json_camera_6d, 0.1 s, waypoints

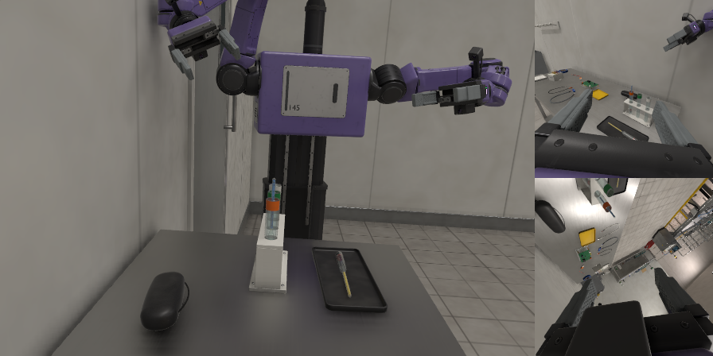R -111 -235 889, 47 67 -57, 87 -44 21, 94. L 369 -175 964, -83 19 -53, -55 -4 84, 94. Camera 397, 5 -97 -23
{"right": {"position": [-0.111, -0.235, 0.889], "rotation": [0.111, 0.600, 0.792, 0.874, -0.438, 0.210], "gripper": 0.094}, "left": {"position": [0.369, -0.175, 0.964], "rotation": [-0.135, -0.981, -0.136, -0.545, -0.042, 0.837], "gripper": 0.094}}

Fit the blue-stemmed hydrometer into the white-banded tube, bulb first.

{"right": {"position": [-0.111, -0.233, 0.890], "rotation": [0.111, 0.600, 0.792, 0.874, -0.438, 0.210], "gripper": 0.094}, "left": {"position": [0.369, -0.173, 0.964], "rotation": [-0.135, -0.981, -0.136, -0.545, -0.042, 0.837], "gripper": 0.094}}
